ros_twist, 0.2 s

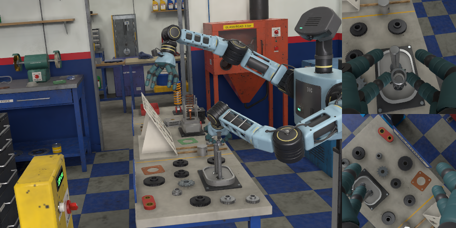R 641 -242 1221, 31 28 -91, 67 -74 0, 100, tips 19 -58 131, 19 58 131, -19 58 131, -19 -58 131. L 433 -146 1001, -19 -74 -64, -97 24 1, 41, tips 19 29 131, 19 -29 131, -19 -18 129, -19 17 129. Base. Camera 890 1454 1517, -16 -96 -24, -98 18 -7

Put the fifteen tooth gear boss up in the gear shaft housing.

right_twist: {linear: {x: 0.000, y: 0.000, z: 0.000}, angular: {x: 0.00, y: 0.00, z: 0.00}}
right_gripper: {position: 0.100}
right_thumb: {thumb_x: 0.000, thumb_y: 0.000, thumb_z: 0.000}
right_index: {index_x: 0.000, index_y: 0.000, index_z: 0.000}
right_middle: {middle_x: 0.000, middle_y: 0.000, middle_z: 0.000}
right_ring: {ring_x: 0.000, ring_y: 0.000, ring_z: 0.000}
left_twist: {linear: {x: 0.001, y: -0.002, z: -0.010}, angular: {x: 0.00, y: 0.01, z: 0.04}}
left_gripper: {position: 0.042}
left_thumb: {thumb_x: 0.000, thumb_y: 0.000, thumb_z: 0.000}
left_index: {index_x: 0.000, index_y: 0.000, index_z: 0.000}
left_middle: {middle_x: 0.000, middle_y: 0.000, middle_z: 0.000}
left_ring: {ring_x: 0.000, ring_y: 0.000, ring_z: 0.000}
cmd_vel: {linear: {x: 0.000, y: 0.000}, angular: {z: 0.00}}
